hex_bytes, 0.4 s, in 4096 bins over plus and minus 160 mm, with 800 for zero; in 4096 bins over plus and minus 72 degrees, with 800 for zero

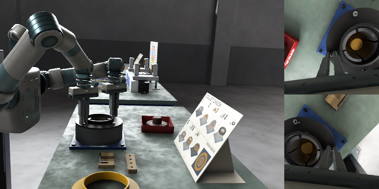R -254 404 1296, 0 100 0, -79 0 -61, 11. L -129 405 1455, 0 100 0, -73 0 -68, 12. Base. Camera 520, 1 20 98, 100 -5 0

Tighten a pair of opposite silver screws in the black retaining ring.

8007FD7F37FD7FE7F7CBE80380A7F48047FF80AC9C800800800
